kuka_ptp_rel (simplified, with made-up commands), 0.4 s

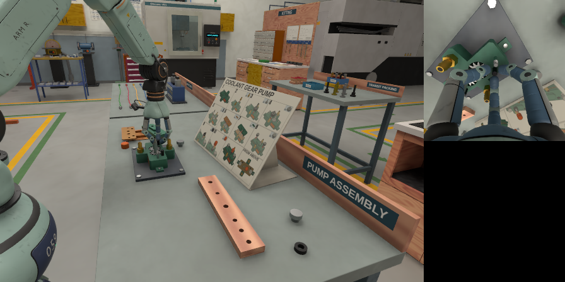R joints -40 29 104 -7 41 24, 363 315 65, -1 0 -100, 94 35 -1, 16, tips 0 -16 146, 14 9 146, -13 8 146. Torso joints 274. Base. Camera 263 -536 409, 32 87 -38, 94 -33 2

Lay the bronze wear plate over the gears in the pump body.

PTP_REL {A1 -0.03, A2 -0.74, A3 -0.15, A4 0.12, A5 0.87, A6 -0.13}
GRIP(32.2)
SET_thumb({thumb_x 0.0, thumb_y -14.2, thumb_z 0.0})
SET_index({index_x 11.1, index_y 5.6, index_z 0.1})
SET_middle({middle_x -11.8, middle_y 6.5, middle_z 0.7})
